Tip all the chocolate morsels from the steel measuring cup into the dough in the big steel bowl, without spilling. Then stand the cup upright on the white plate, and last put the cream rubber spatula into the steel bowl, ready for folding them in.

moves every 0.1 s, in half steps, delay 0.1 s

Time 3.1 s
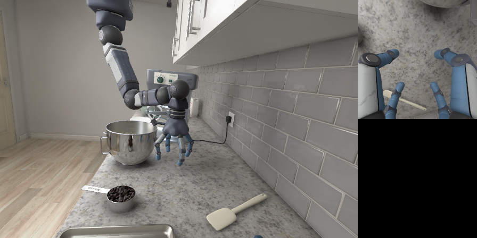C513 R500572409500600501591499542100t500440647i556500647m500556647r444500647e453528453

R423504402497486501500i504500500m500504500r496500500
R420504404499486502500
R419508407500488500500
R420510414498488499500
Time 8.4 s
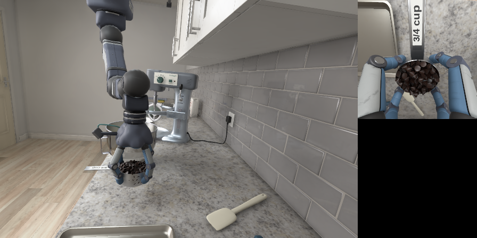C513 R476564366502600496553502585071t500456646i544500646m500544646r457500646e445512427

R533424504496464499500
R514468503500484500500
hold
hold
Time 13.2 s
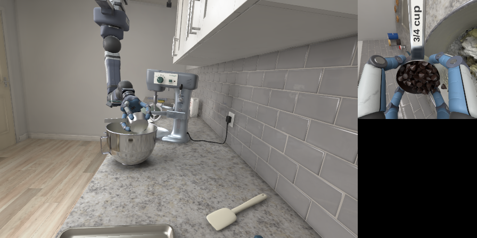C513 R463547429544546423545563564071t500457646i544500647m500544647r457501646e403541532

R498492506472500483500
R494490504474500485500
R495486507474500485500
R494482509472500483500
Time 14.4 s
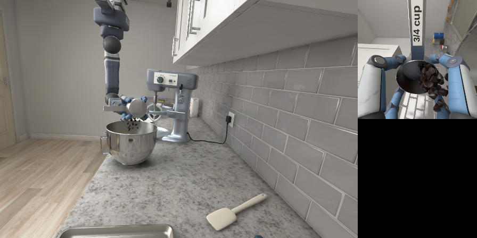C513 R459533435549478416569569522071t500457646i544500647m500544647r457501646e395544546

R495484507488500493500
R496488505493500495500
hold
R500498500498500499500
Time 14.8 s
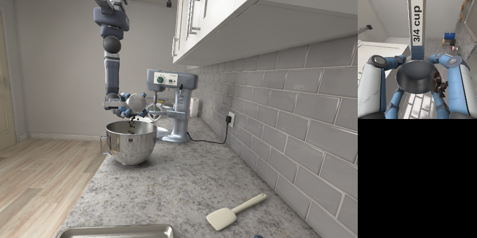C513 R458529437547467418573567515071t500457646i544500647m500544647r457501646e395544546

hold
hold
hold
hold
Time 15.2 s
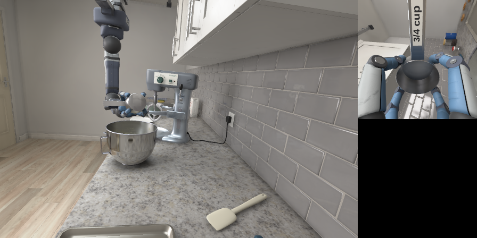C513 R458528437547466419573566515071t500457646i544500647m500544647r457501646e395544546

hold
R501500498
hold
hold
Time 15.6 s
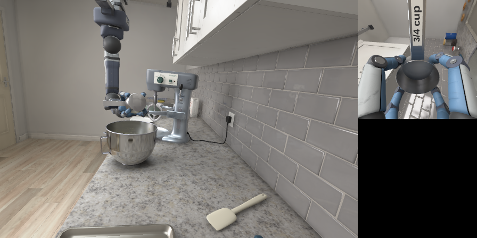C513 R458529437547466419573566515071t500457646i544500647m500544647r457501646e395544545

hold
R504496510504498501500
R509494521509496504500
R512494530516494509500
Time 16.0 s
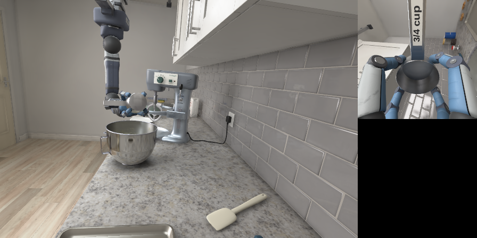C513 R459528438548468418573567517071t500457646i544500647m500544647r457501646e395544546

R514492536520494510500
R513490544523492513500
R511490548526490517500
R511492548529490520500
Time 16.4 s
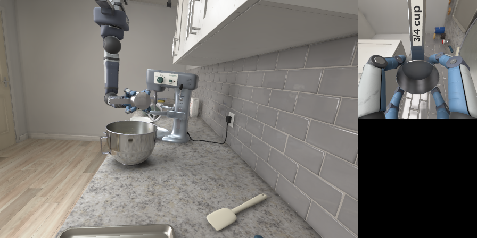C513 R462527446555486418565569531071t500457646i544500647m500544647r457501646e391544552

R514494546528492522500
R514496546527492524500
R513498544526490526500
R513498542523488524500
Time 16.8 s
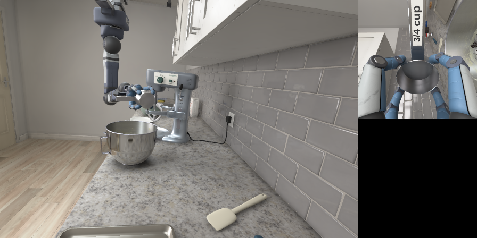C513 R465527457560513421551570550071t500457646i544500647m500544647r457501646e389544555

R514500540522490522500
R512502535519492518500
R510500528513492516500
R507500520510494513500
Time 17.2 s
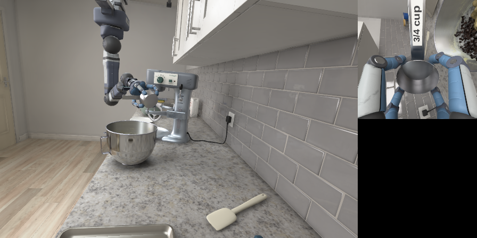C513 R467527465562533429537568563071t500457646i544500647m500544647r457501646e392544552

R506500513508496507500
R503500508503498503500
hold
hold
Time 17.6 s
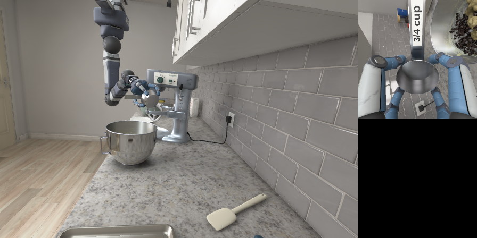C513 R468527468562539432532567567071t500457646i544500647m500544647r457501646e394544549

hold
B499499500
B493495500
B484489500
B475483500
B468478500
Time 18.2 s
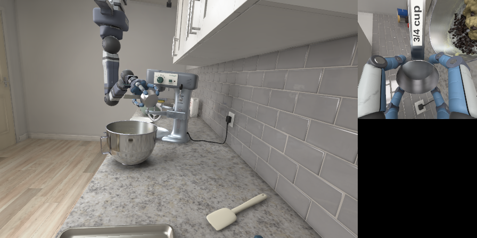C513 R466527470562539432532567567071t500457646i544500647m500544647r457501646e391544552

B462474500
B456470500
B451467500
B447464500
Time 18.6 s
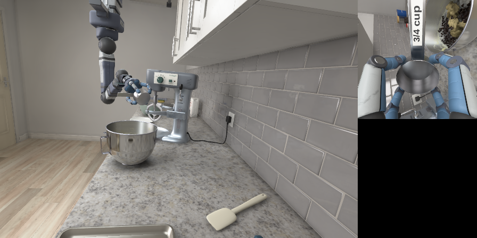C513 R454527485562539432532567567071t500457646i544500647m500544647r457501646e379544567

R500500500 B445462500
B444462500
B444462500
B445463500
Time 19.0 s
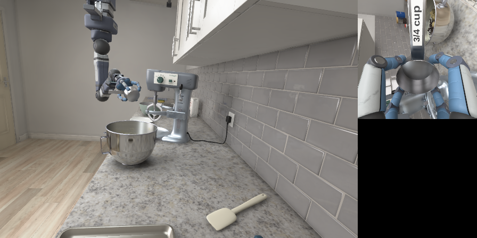C513 R435527507562539432532567567071t500457646i544500647m500544647r457501646e360544589

B448465499
B452467499
B458471500
B464475500
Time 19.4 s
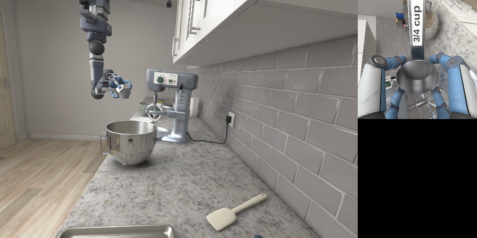C513 R417527528562539432532567567071t500457646i544500647m500544647r457501646e342544610

B470480500
B477485500
B486490500
B494496500
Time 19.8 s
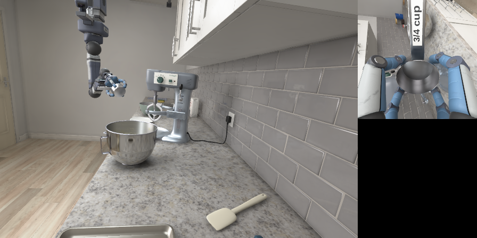C513 R406528541562539432532567567071t500457646i544500647m500544647r457501646e332544623

hold
hold
hold
hold
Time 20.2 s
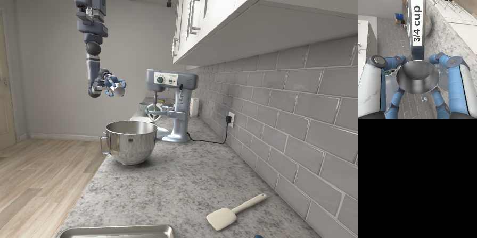C513 R405527542562539432532567567071t500457646i544500647m500544647r457501646e331544624

R502502501
R516516509508498501500
R548550530524492505500
R579584555541486512500
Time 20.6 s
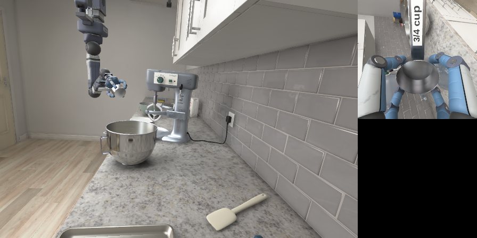C513 R408530544563542435530564571071t500457646i544500647m500544647r457501646e331544624

R584592570545486516500
R561566559533490513500
R528532533516496509500
hold
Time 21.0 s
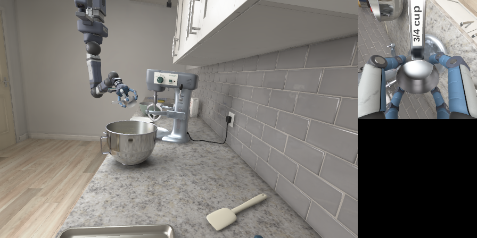C513 R423547556562563454519545587071t500457646i544500647m500544647r457501646e338544619

hold
R501498503
R501500503500500500500
R510512513506498502500
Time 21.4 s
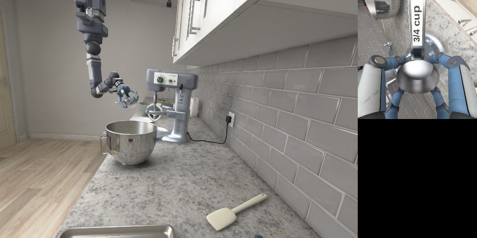C513 R423548557562564455518544588071t500457646i544500647m500544647r457501646e339543619

R532540545520496510500
R552568581532494521500
R551572598536492527500
R533552580528494522500
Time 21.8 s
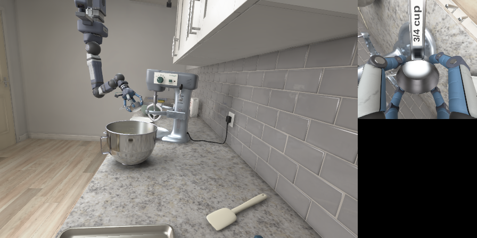C513 R430559569556577468511531594071t500457646i544500647m500544647r457501646e343543618

R515526545513498511500
hold
R501500503
hold
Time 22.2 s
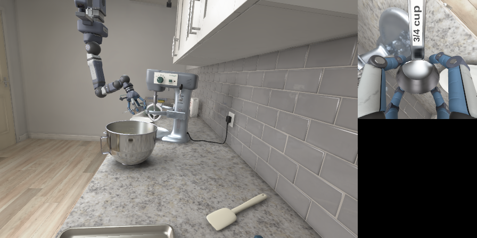C513 R433564577550583476508523597071t500457646i544500647m500544647r457501646e347542617

hold
R501500503502498501500
R504506512503498503500
R508516529504498510500
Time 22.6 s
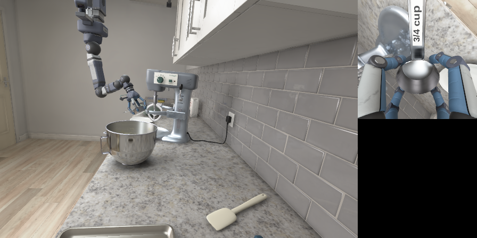C513 R434564578550584477507522597071t500457646i544500647m500544647r457501646e348542617

R513530555509500521500
R517546593515500532500
R510554627520500542500
R497550639522500547500
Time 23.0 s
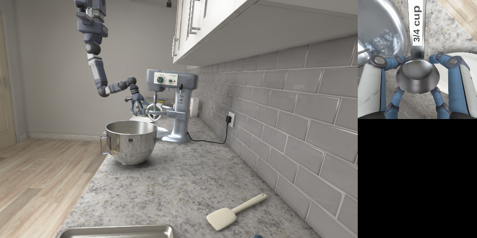C513 R436572593534593485504515599071t500457646i544500647m500544647r457501646e354540617

R485536630520500547500
R479524608519500540500
R481512574513500527500
R488504536507500514500
